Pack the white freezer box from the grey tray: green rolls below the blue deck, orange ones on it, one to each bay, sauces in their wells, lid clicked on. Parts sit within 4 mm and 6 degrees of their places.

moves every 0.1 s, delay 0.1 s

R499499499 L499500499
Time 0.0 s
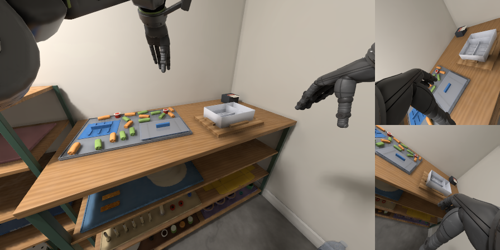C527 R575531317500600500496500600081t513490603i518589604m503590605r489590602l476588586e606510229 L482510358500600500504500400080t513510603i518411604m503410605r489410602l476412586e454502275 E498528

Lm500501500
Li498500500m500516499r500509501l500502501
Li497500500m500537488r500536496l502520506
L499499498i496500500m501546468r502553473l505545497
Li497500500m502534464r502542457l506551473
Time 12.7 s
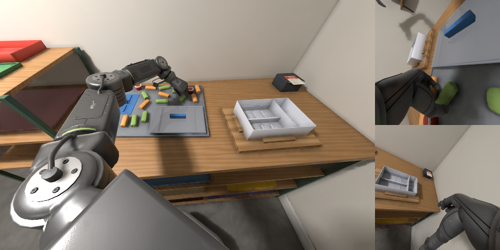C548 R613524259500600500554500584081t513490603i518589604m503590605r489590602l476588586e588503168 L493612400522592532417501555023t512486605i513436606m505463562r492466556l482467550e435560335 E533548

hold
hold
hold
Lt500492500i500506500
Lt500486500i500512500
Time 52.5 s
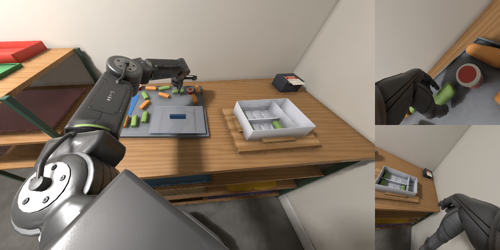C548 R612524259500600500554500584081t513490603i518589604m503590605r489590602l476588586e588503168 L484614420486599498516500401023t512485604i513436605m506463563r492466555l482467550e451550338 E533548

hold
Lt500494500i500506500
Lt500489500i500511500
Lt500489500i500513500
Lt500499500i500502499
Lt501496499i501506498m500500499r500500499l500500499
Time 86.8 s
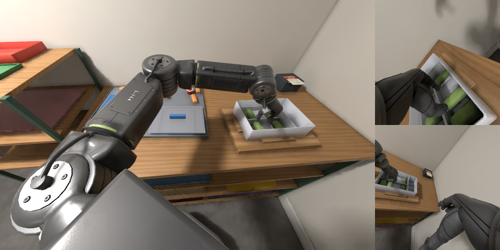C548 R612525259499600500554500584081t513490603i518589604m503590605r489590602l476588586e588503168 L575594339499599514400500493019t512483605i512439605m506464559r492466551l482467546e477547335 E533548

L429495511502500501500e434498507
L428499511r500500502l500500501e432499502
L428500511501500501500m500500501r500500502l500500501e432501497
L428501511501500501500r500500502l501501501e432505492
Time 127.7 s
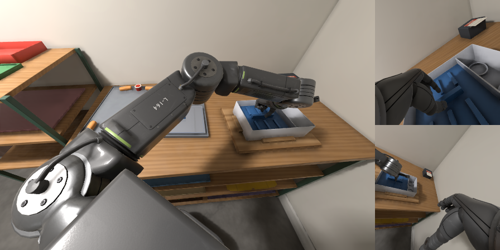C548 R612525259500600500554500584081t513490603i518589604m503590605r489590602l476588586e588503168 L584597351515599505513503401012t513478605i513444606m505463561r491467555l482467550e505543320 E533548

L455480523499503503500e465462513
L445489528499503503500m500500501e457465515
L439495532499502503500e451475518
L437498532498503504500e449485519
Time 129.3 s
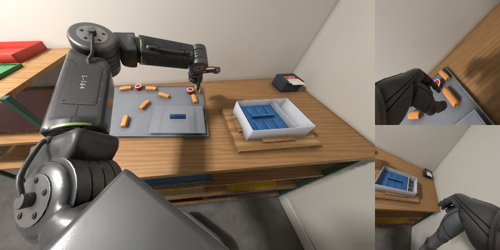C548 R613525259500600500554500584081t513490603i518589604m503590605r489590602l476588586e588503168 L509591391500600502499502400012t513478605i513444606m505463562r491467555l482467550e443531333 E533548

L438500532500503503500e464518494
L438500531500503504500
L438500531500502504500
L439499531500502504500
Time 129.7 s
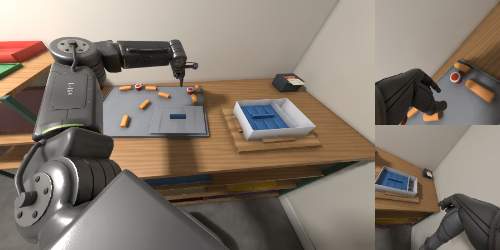C548 R613524259500600500554500584081t513490603i518589604m503590605r489590602l476588586e589503168 L489591402497600501496501400012t513478605i513444606m505463562r491467555l482467550e431537331 E533548

L439499532500503503500
L439499532501503503500
L439500531501503503500
L439502531501502504500e496506499
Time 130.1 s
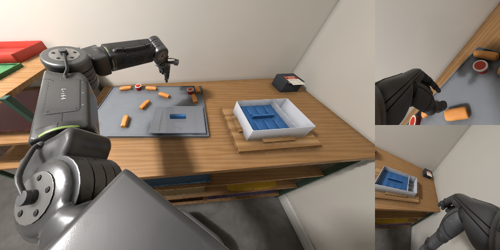C548 R613524259500600500554500584081t513490603i518589604m503590605r489590602l476588586e589503168 L468591413494600501492500400012t513478605i513444606m505463562r491467555l482467550e424541329 E533548

L440508531501502504500e502507502
L443514529501502504500
L452525525501503503500
L463532519501503503500
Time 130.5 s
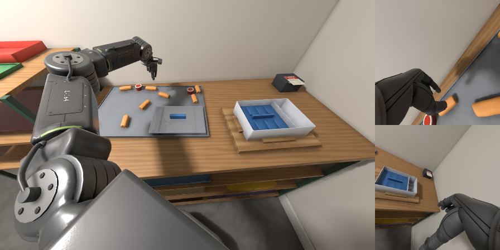C548 R613524259500600500554500584081t513490603i518589604m503590605r489590602l476588586e589503168 L449594423490599501490500401012t513478605i513444606m505463562r491467555l482467550e423544329 E533548

L478533511501502503500
L489528505
L497518501501501502500
L500508499
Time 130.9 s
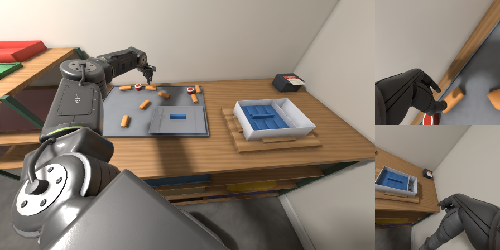C548 R613524259500600500554500584081t513490603i518589604m503590605r489590602l476588586e589503168 L441605427487599501487500401012t513478605i513444606m505463562r491467555l482467550e426550331 E533548

hold
L501500498500500500500
hold
L500499499
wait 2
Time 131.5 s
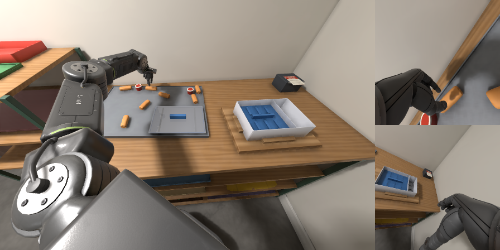C548 R613524259500600500554500584081t513490603i518589604m503590605r489590602l476588586e589503168 L441606428486599502487500401012t513478605i513444606m505463562r491467555l482467550e426551332 E533548

L500504499t500504500i500495499
L500509500500501500500t500508500i500492499
L500513500t500507500
L499514500
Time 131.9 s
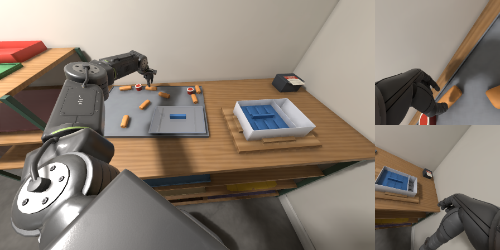C548 R613524259500600500554500584081t513490603i518589604m503590605r489590602l476588586e589503168 L441608428487599502486500401020t512483605i513438605m505463562r491467555l482467550e427552332 E533548

L499515499
L499513499
L500509498
hold
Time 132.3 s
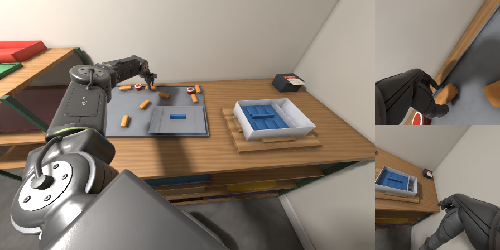C548 R613524259500600500554500584081t513490603i518589604m503590605r489590602l476588586e589503168 L441613428486599502486500401023t512485605i513436605m505463562r491467555l482467550e428554332 E533548

hold
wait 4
L501499498
L502499498
hold
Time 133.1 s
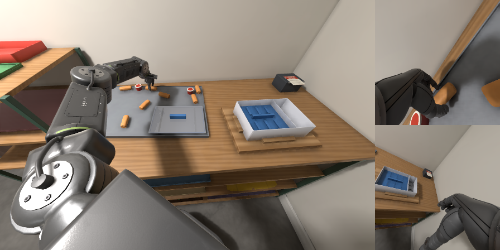C548 R613524259500600500554500584081t513490603i518589604m503590605r489590602l476588586e589503168 L441614428486599502486500401023t512485605i513436605m505463562r491467555l482467550e428555332 E533548

L501499498
hold
hold
hold
Lt500494500i499504500
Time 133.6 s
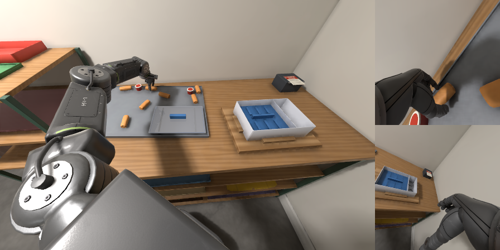C548 R613524259500600500554500584081t513490603i518589604m503590605r489590602l476588586e589503168 L441614428486599502486500401023t512485605i513436605m505463562r491467555l482467550e428554332 E533548

Lt500488500i499510500
Lt500487500i500511500
Lt500495500i501510500
Lt501497499i501504499
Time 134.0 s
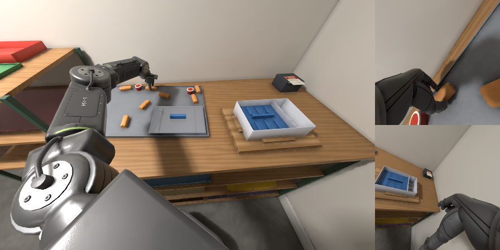C548 R613524259500600500554500584081t513490603i518589604m503590605r489590602l476588586e589503168 L441614428486599502486500401013t512478605i512441606m505463562r491467555l482467550e428554332 E533548

Lt501492497i502508497m500500498r500499498l501500498
Lt502486496i502511497m500500497r500500497
Lt501487496i501510497
L500492498t501487496i501512497m500500497r500500498l501500498
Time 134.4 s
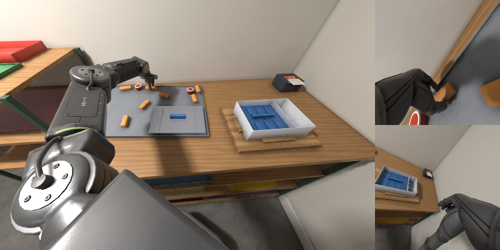C548 R613524259500600500554500584081t513490603i518589604m503590605r489590602l476588586e589503168 L441614428486599502486500401013t513478605i513442605m505463560r492467553l482467548e428554332 E533548

L501479498501502500500r500500498
L507465495501505500500t501488497m500500497r500500498l500500498e491483494
L519454488502509500500e485478492
L532451480502512499500m500500497r500500498l500500498e482476489
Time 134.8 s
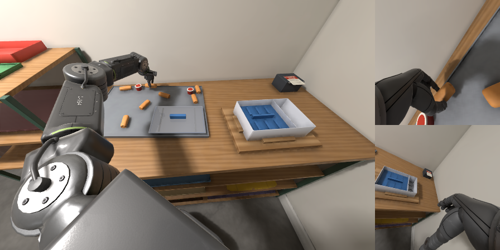C548 R613524259500600500554500584081t513490603i518589604m503590605r489590602l476588586e589503168 L442607427486599503483501401013t513478604i512442605m505463557r492467551l482467546e426552331 E533548

L542455473502514499500
L550461469502514499500
L555467467502514499500m500499498r500499498l500499499
L557472466502514499500
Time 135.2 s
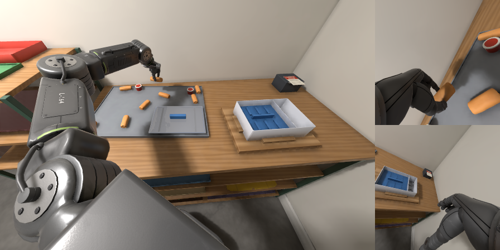C548 R613524259500600500554500584081t513490603i518589604m503590605r489590602l476588586e589503168 L456593419488599508468504405013t513478604i512442605m505463554r492467549l482467545e420545328 E533548

L559477465502515499500
L560483464502515499500e503491500
L562489464502515498500r500499499l500499499e507491502
L563494464502515498500
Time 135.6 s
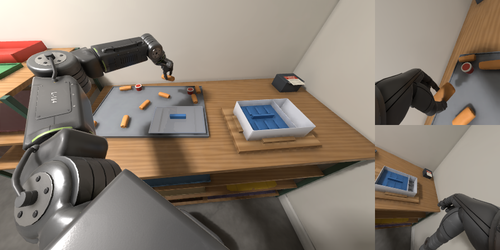C548 R613524259500600500554500584081t513490603i518589604m503590605r489590602l476588586e589503168 L475586408490599513453507412013t513478604i512442605m505462553r492466548l482466544e418543326 E533548

L563497463502515498500
L562498463501515498500
L562499463501515498500r500499500e521492509
L562499463501515498500e523491509
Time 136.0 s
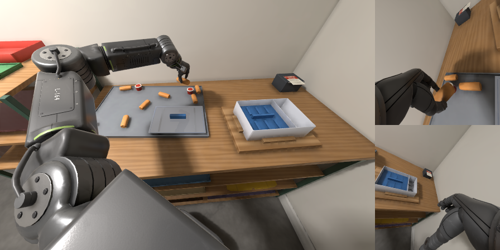C548 R613524259500600500554500584081t513490603i518589604m503590605r489590602l476588586e589503168 L496584397494599516439509421013t513478604i512442605m505462553r492465547l482465543e422540328 E533548

L562500463502514498500e527491510
L562500463502514497500e529493510
L562500464501514497500e533493510
L561499464501514497500
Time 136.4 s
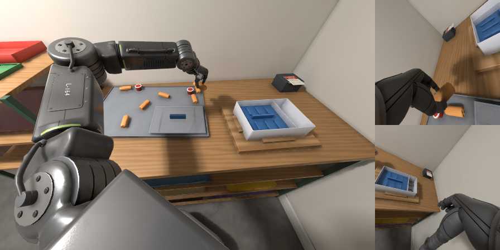C548 R613525259500600500554500584081t513490603i518589604m503590605r489590602l476588586e588503168 L517585385499598519428513432013t513478604i512442605m505462553r492464547l482465543e430538331 E533548

L561499464501514498500
L561499464501514498500
L561499464501514497500e543495506
L561499464501514497500e544495504
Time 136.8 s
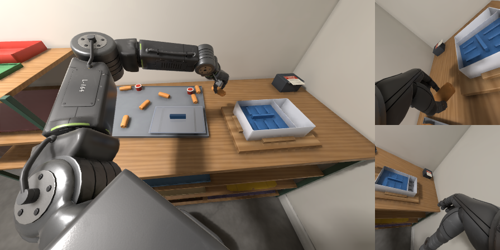C548 R613524259500600500554500584081t513490603i518589604m503590605r489590602l476588586e588503168 L538585374504598520418515445013t513478604i512442605m505462553r492464547l482465543e442536334 E533548

L561499464501513497500e546495502
L560499464501513497500
L560499464501513497500
L560499465501513497500
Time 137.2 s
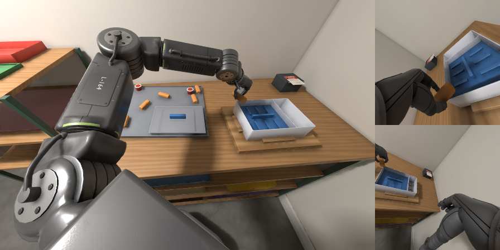C548 R612524259500600500554500584081t513490603i518589604m503590605r489590602l476588586e588503168 L559585362510598520411517458013t513478604i512442605m505462553r492464547l482465543e457534335 E533548

L561499465501513497500e552505494
L561499465501513497500e553504490
L561499465501512497500
L559500465501513497500
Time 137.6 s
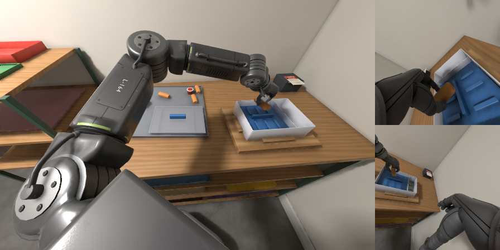C548 R612524259500600500554500584081t513490603i518589604m503590605r489590602l476588586e588503168 L579585350515597519406520472013t513478604i512442605m505462553r492464547l482465543e474535334 E533548

L557502467501513497500
L548508472501513497500
L532514482501512496500e527519491
L516516491501509497500
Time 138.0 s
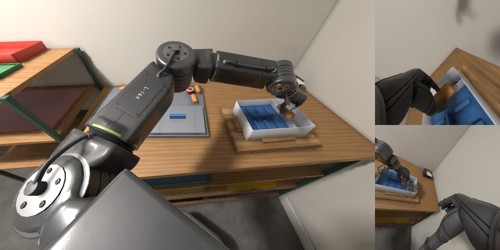C548 R612524259500600500554500584081t513490603i518589604m503590605r489590602l476588586e588503168 L598586340519597517403522486013t513478604i512442605m505462553r492464547l482465543e490539329 E533548

hold
L499505500500503498500
L498501500
hold
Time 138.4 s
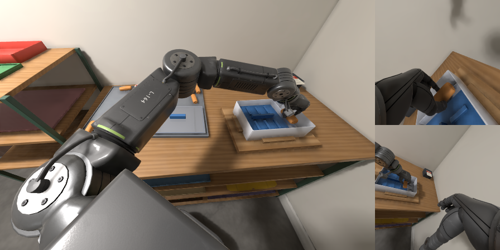C548 R612524259500600500554500584081t513490603i518589604m503590605r489590602l476588586e588503168 L601590339523596516403524493013t513478604i512442605m505462553r492464547l482465543e494543328 E533548

hold
L498504500501501500500
L498511501501502500500
L498519501501503500500
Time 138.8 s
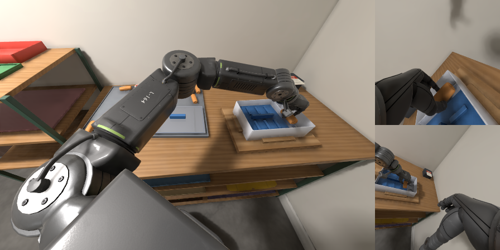C548 R612524259500600500554500584081t513490603i518589604m503590605r489590602l476588586e588503168 L600591339523596516403525494013t513478604i512442605m505462553r492464547l482465543e493544328 E533548

L499524501
L500523500501502500500
L500519500
L500512500t500488497
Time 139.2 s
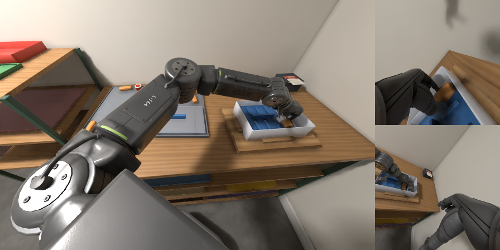C548 R612524259500600500554500584081t513490603i518589604m503590605r489590602l476588586e588503168 L601598339524596516403524497013t513478604i512442605m505462553r492464547l482465543e494548328 E533548

L499505499500500500500
hold
hold
hold
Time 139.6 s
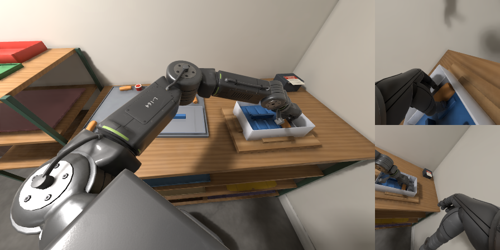C548 R612524259500600500554500584081t513490603i518589604m503590605r489590602l476588586e588503168 L601600339524596516403524497013t512477604i512442605m505462553r492464547l482465543e495550328 E533548

hold
L499499500
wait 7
Lt501492499i501509498
Lt500498500i500503500
Lt500501500i500499500
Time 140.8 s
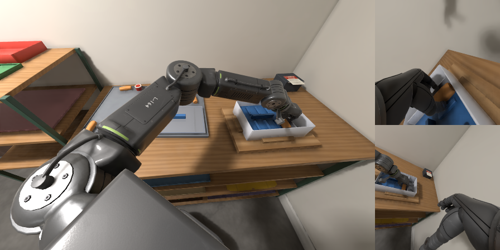C548 R612524259500600500554500584081t513490603i518589604m503590605r489590602l476588586e588503168 L601600339523596516403524497013t512478604i512442605m505462553r492464547l482465543e495550328 E533548

Lt500501500i500499500
Lt500502500i500499500
Lt500503500i500498500
Lt500504500
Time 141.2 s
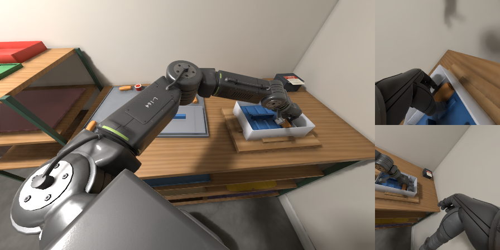C548 R612524259500600500554500584081t513490603i518589604m503590605r489590602l476588586e588503168 L601600339523596516403524497015t512478604i512440606m505462553r492464547l482465543e495550328 E533548

hold
Lt500504500i500498500
Li500497500
L498499499
L497494500t500503500
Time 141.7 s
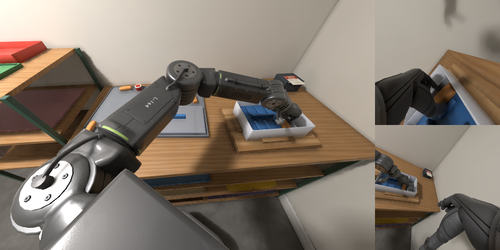C548 R612524259500600500554500584081t513490603i518589604m503590605r489590602l476588586e588503168 L601600339523596516403524497017t511481604i512439605m505462553r492464547l482465543e495550328 E533548

L496487500500499499500t501503500
L492474500499497497500t500501500
L485464501497494496500t501500501i501501500m500501504r500500503l500500501
L466463503496491494500m500502506r500501503l501502505
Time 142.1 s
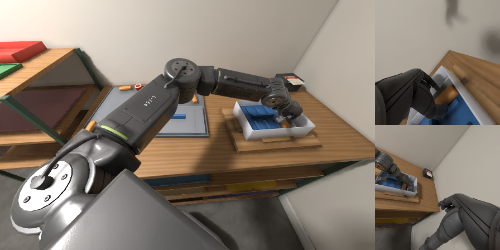C548 R612524259500600500554500584081t513490603i518589604m503590605r489590602l476588586e588503168 L600596339524596516403525496022t512484604i512437605m505462553r492464547l482465543e493548329 E533548

L448470504495489492500i500502500m500501506r500501506l500501503
L434481505494487491500m500500505r500501504e432490520
L428491505493487491500r500501504l501501502
L426497505492487492500m500500502
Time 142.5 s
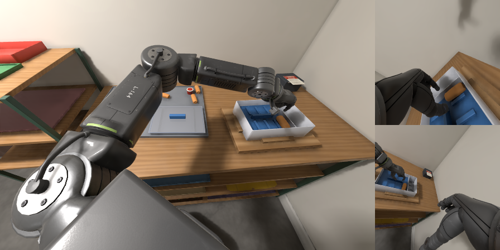C548 R612524259499600500554500584081t513490603i518589604m503590605r489590602l476588586e588503168 L587586341530594515407533483020t512483605i513438605m505463560r492466553l482466546e477542335 E533548

L426500504491486493500l501501502
L425500504491486494500m500500501
L425501504491485495500l500500501
L425501505491484496500e428511488
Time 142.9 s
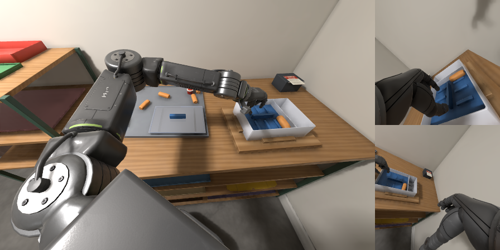C548 R612524259499600500554500584081t513490603i518589604m503590605r489590602l476588586e588503168 L563585342537592512414539465020t512483605i512438605m505464562r492466555l483468549e452546338 E533548

L425501504491484496500e430508481
L426501504490483497500
L426501503490483498500l500499501
L426501503489481500500
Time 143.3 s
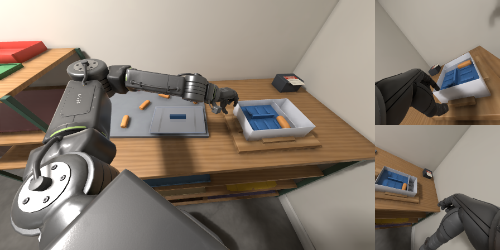C548 R613524259500600500554500584081t513490603i518589604m503590605r489590602l476588586e589503168 L539585344540591510425539447020t512483605i512438605m505464562r492466555l482468549e428550332 E533548

L426500503489481500500
L426501503488480501500
L427500502488479502500
L428501502488478503500
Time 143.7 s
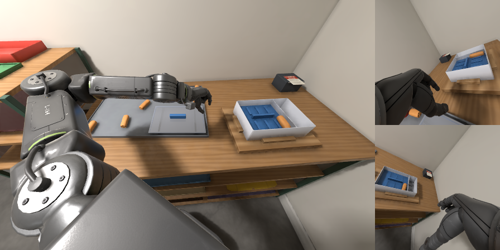C548 R613524259500600500554500584081t513490603i518589604m503590605r489590602l476588586e589503168 L514585345540592507439532427020t512483605i512438605m505464562r492466555l482467550e407553320 E533548

L430501501488478504500
L433500501488478504500
L435500500488478505500
L437500501489478505500e479511459
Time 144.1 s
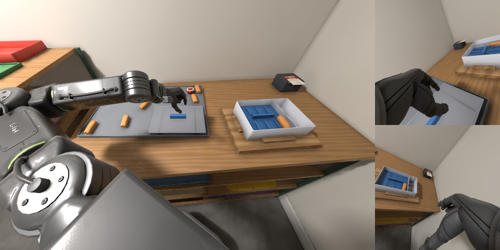C548 R613524259500600500554500584081t513490603i518589604m503590605r489590602l476588586e589503168 L491585346536593504459520411020t512483605i512438605m505464562r492466555l482467550e393556303 E533548

L439500500489478506500e482513463
L441500500489477506500e485512467
L442500499490477506500e489503469
L444500499490477506500e490494471
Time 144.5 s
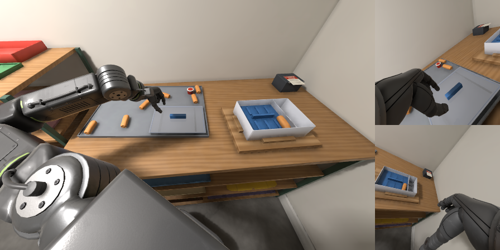C548 R613524259500600500554500584081t513490603i518589604m503590605r489590602l476588586e589503169 L471585346530595501482507402020t512483605i512438605m505464562r492466555l482467550e386560290 E533548

L445500499491477507500e491487473
L446500499491477507500e492483475
Re500501500 L447500499491477507500e494479476
L448500499492476507500e495475477
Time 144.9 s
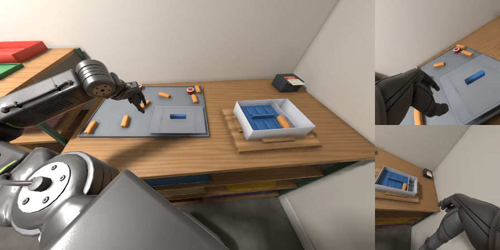C548 R613525259500600500554500584081t513490603i518589604m503590605r489590602l476588586e589503169 L452586346524597498509496400020t512483605i512438605m505464562r492466555l482467550e383558280 E533548

L449500499493476507500e497470478
L450500499493476506500e499469480
L451499499494476506500e501465481
L452499499495476506500e504465485
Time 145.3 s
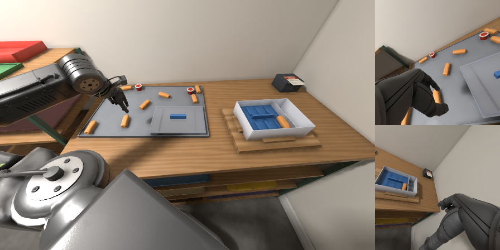C548 R613524259500600500554500584081t513490603i518589604m503590605r489590602l476588586e589503169 L435586346519598495536489407020t512483605i512438605m505464562r492466555l482467550e382549273 E533548

L453499498495476507500e506463488
L454500498496476506500e508462489
L454501498496476506500e510461492
L455503498497476506500e513460496
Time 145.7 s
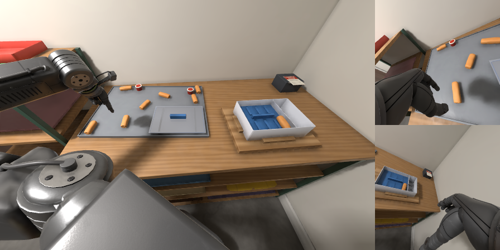C548 R613524259500600500554500584081t513490603i518589604m503590605r489590602l476588586e589503169 L419586346514599494560486421020t512483605i512438605m505464562r492466555l482467550e383537268 E533548

L455505498498476506500e515461500
L456509498499475506500e516463504
L456512498499475505500e517465509
L457515498500475505500e515473513
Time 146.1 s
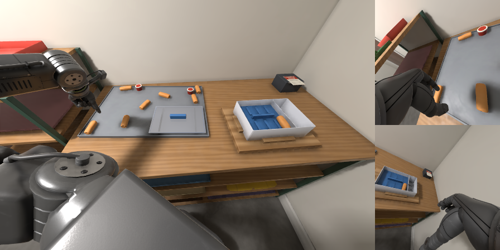C548 R613524259500600500554500584081t513490603i518589604m503590605r489590602l476588586e589503169 L404588345510599494580488442020t512483605i512438605m505464562r492466555l482467550e387524267 E533548

L458518498500475505500e511483516
L463521498501476506500e510488521
L470524498501476505500e509493525
L479526498502477505500e509495529
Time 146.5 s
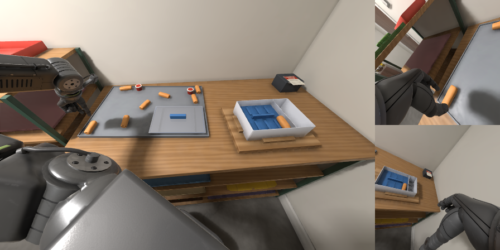C548 R613524259500600500554500584081t513490603i518589604m503590605r489590602l476588586e589503169 L390594345506600496594493467020t512483605i512438605m505464562r492466555l482467550e392517272 E533548

L488525498502479504500e509498529
L494521498502484504500e508499525
L498515498501488503500e507499520
L500511499501491502500e506499516
